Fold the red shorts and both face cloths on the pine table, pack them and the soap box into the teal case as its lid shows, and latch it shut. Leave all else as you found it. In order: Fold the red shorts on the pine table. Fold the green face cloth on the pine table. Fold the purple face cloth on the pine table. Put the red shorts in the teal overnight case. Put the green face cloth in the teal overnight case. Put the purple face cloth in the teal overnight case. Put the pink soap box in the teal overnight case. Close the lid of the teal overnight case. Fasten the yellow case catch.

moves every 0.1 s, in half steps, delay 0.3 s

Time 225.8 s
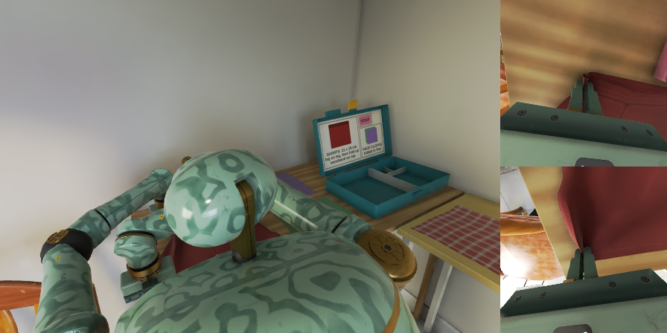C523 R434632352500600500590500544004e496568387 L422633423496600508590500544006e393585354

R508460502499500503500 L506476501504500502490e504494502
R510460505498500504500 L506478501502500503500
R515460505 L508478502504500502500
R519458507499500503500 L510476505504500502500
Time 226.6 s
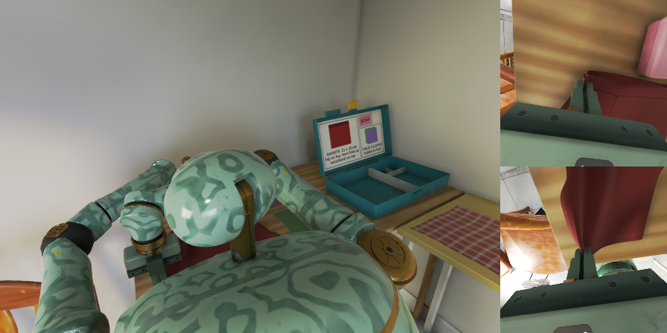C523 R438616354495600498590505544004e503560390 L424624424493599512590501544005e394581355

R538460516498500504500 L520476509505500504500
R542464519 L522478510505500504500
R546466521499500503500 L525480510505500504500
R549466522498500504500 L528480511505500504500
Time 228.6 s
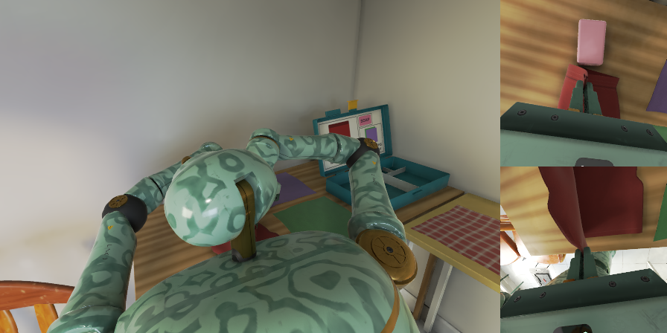C523 R494599382479597490587524543004e572562406 L455614439480594528589505546005e423572366

R541532517498500504500 L522516510504500502500
R535534516499500503500 L520516509505500504500
R531536512499500503500 L516516507505500504500
R528536511498500504500 L513518506505500504500
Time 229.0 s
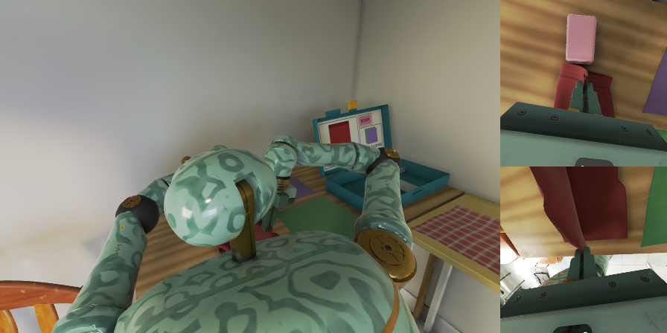C523 R504606387476596488586527543004e585570403 L460617442478593530588506546005e429574367

R524536509 L512518504504498502500
R519536507499500503500 L511518503504498502500
R515534505499500503500 L508518502504500502500
R514534503498500504500 L507516503504500502500
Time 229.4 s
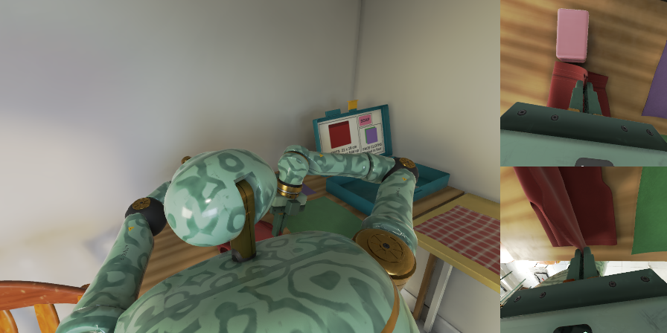C523 R511614390473595487586530542004e595576399 L463621444475591533588507547005e433576368

R511534503 L504516502504500502500
R507532503499500503500 L503516501504500502500
R503530501 L500516500504500502500
R503526498498500501500 L500512500
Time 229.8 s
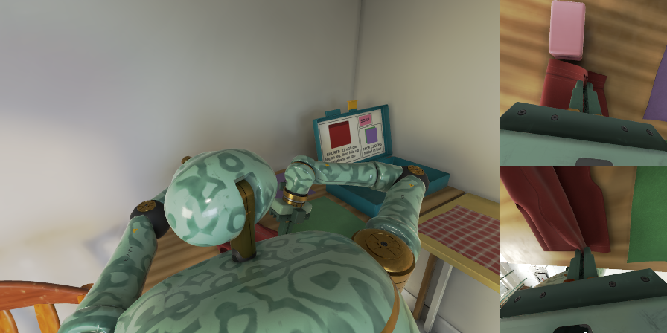C523 R514621391471595486585532542004e600581396 L465625444474590535588507548005e435579368

R502514499 L500506500501500502500
hold
hold
hold
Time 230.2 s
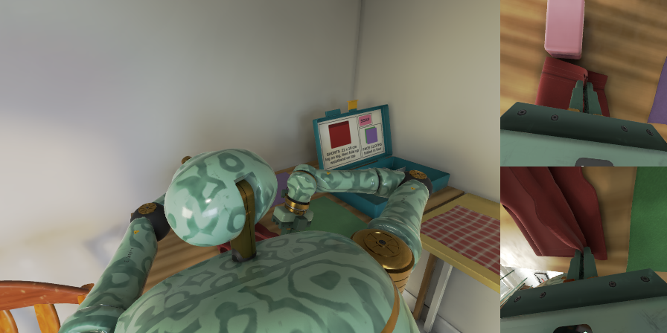C523 R515628392470594485584534542004e603585394 L465628445473589537588507548005e435581368

R501500497
R501498497 L499498498
R494484494 L495492496
R486470492 L491486496
R479464489 L490482495
R478462488 L489480493
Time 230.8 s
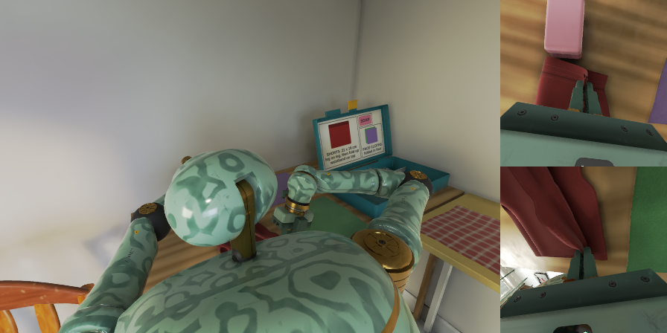C523 R515628392470594485584534542004e603585394 L465628445472589537588508548005e435581369

R476458487 L486478492
R473456486 L485478491
R469456484e465470519 L485478491
R468456482 L482478490
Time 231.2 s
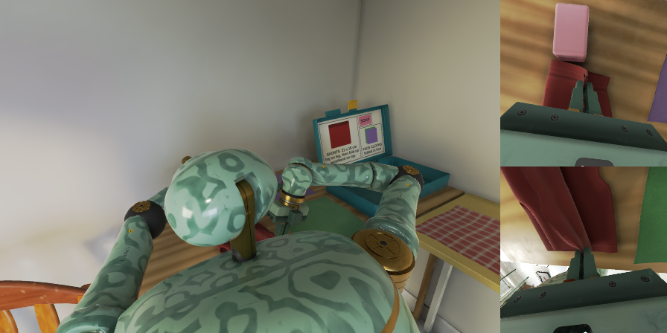C523 R510620390470594485584534542004e598582397 L463624444472589537588508548005e432579368

R465456481 L479478489
R461458479502500499500 L479478489
R460460477502500496500 L479480489497500499500
R461462479503500493500 L478482488495500496500
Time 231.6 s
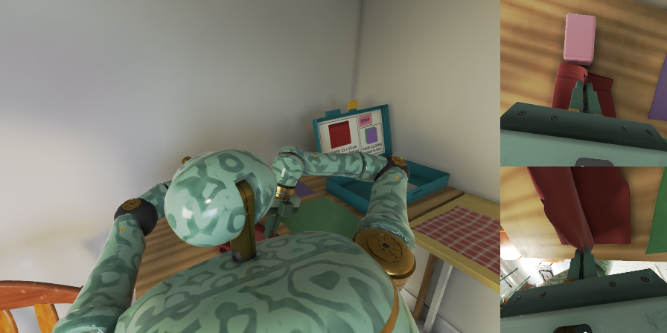C523 R503610386470594485585534542004e591576402 L459620442472589537588508548005e428576367

R460464480504500491500 L478484488494502494500
R459468478504500491500 L478484488494502494500
R460470477505500492500 L479484489495500496500
R463472478505500492500 L481486488495500496500
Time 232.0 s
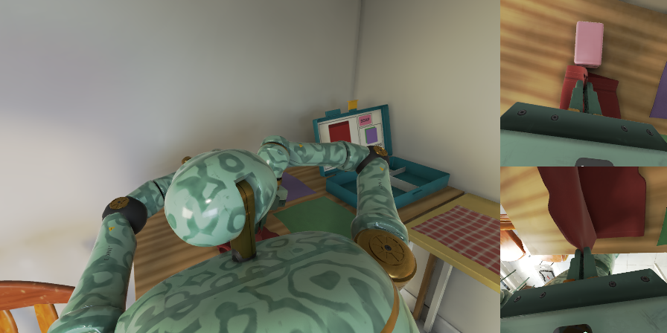C523 R495602382474596487586529542004e579569406 L454616439474590535588507547005e422574366

R463476478503500493500 L481488488495500496500
R464480480503500493500 L482490490495500496500
R468482482504500495500 L483490492496500498500
R474484485502500496500 L486492492497500499500
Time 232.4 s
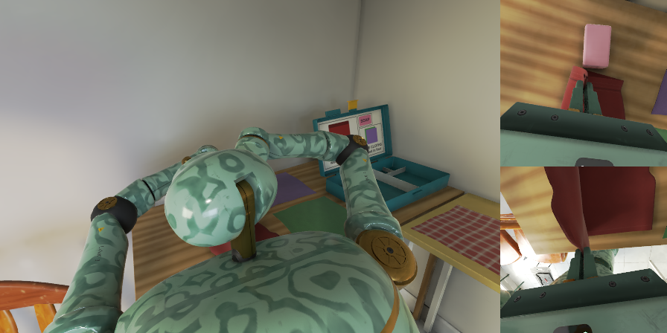C523 R487596378480597490587523543004e564560407 L451613437477592532588506546005e417572364

R494494494500500500500 L498496497
R515508505499498503500 L508502502501500502500
R527514514499500506500 L516506507502500503500
R530516514497500507500 L519508507505500504500
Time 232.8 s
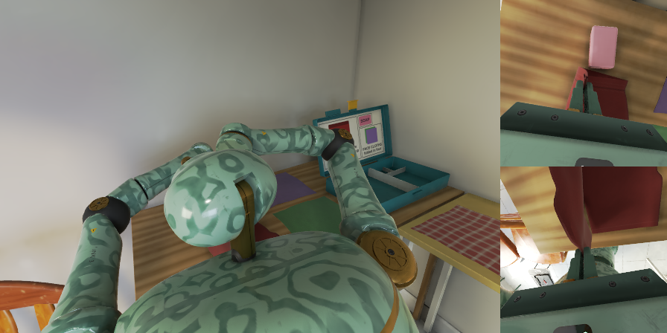C523 R480592374484598492588518543004e554554406 L447612435480593529589505546005e414571363

R531518512495500508500 L519506507505500504500
R532520513497500507500 L519508507505500504500
R534522514497500507500 L519508507505500504500
R534524514495500508500 L519510507507498503500
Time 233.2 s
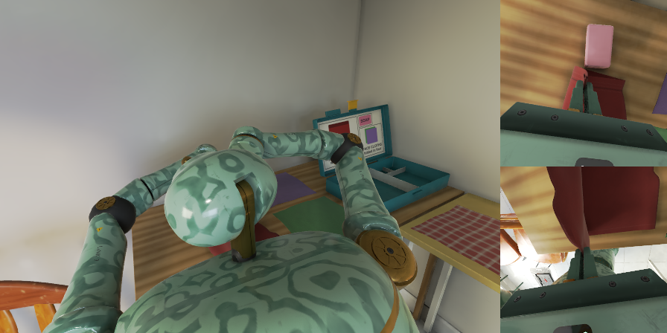C523 R485596377480597490587522543004e560558407 L450613437477592531588506546005e417572364

R534528514495500508500 L520512509507498503500
R533530515496500509500 L520512509506500506500
R532532513497500507500 L519514507
R532532511498500504500 L520514506504500502500
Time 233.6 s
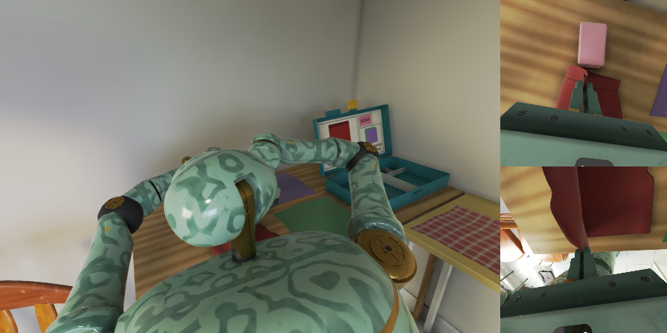C523 R492601381474596487586529542004e572566407 L454615439475591534588506547005e421573365

R531536512499500503500 L519516507
R531538512 L519516507501500502500
R528538511 L516518507
R525536510 L515518505
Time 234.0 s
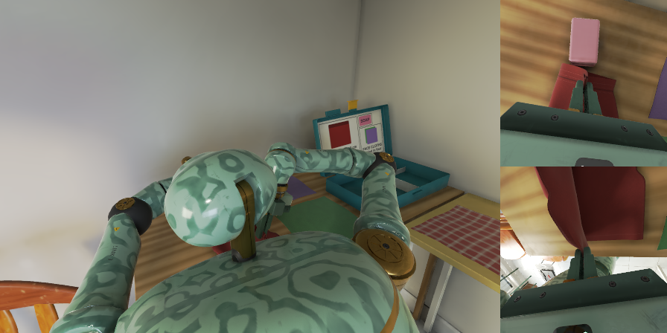C523 R498608383470594485584533542004e584573405 L458618441473589536588507548005e425575367

R524536509 L512518504
R521536508500500500500 L514516503
R518536506 L512516504
R517534504 L510516505
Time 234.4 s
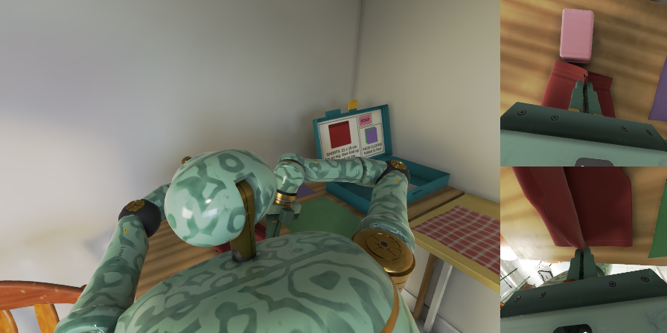C523 R505616386470594485584534542004e592579402 L461623442472589537588508548005e429577368

R514530503 L509514504
R512526504e517506490 L508512502
R507516500
hold
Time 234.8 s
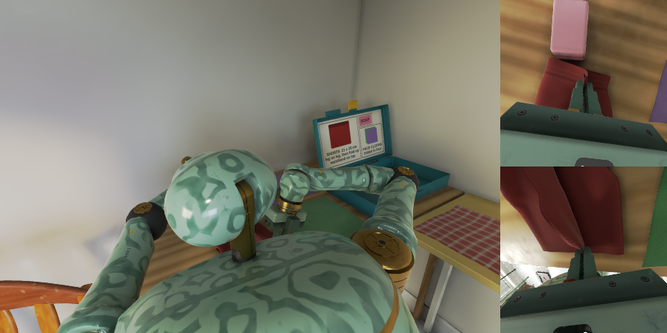C523 R509625388469594485584534542004e597583399 L464627444472589537588508548005e432580368

hold
R500498500
hold
hold
R501498497
